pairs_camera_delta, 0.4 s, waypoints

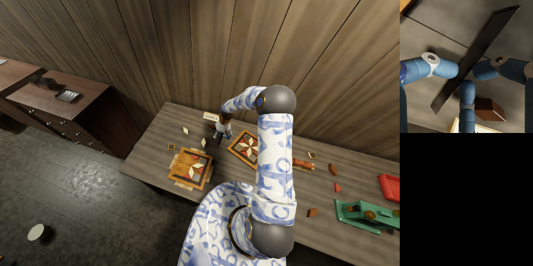R 136 17 900, 1 55 83, -94 -28 19, 17, tips 0 -18 132, 14 8 131, -12 8 132. Base. Camera 1582, 0 -56 -83

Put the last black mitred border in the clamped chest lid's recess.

position x=-24 y=-5 z=-37 rotation rx=+0.0 ry=-0.1 rz=-0.3 grip=-2 thumb thumb_x=+0 thumb_y=+2 thumb_z=-1 index index_x=+0 index_y=-1 index_z=+0 middle middle_x=+1 middle_y=-1 middle_z=-1 | base forward=+0 left=+0 turn_left=+0.0
